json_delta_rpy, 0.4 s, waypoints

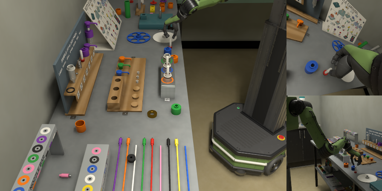R 397 -424 83, 0 0 -100, 46 -89 0, 21, tips 15 29 124, 24 65 125, 7 65 125, -10 40 66. Base. Camera 1364 784 857, -42 -66 -62, -83 55 -3

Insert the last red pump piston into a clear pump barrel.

{"arm": {"position": {"x": -1.9, "y": 1.8, "z": -23.1}, "rotation": {"roll": 0.1, "pitch": 0.1, "yaw": 5.9}, "thumb": {"thumb_x": 0.1, "thumb_y": 0.4, "thumb_z": 0.0}, "index": {"index_x": 0.0, "index_y": 0.1, "index_z": 0.0}, "middle": {"middle_x": 0.0, "middle_y": 0.1, "middle_z": 0.0}, "ring": {"ring_x": 0.0, "ring_y": 0.2, "ring_z": -0.1}}, "base": {"forward": -0.1, "left": 0.0, "turn_left": 0.0}}
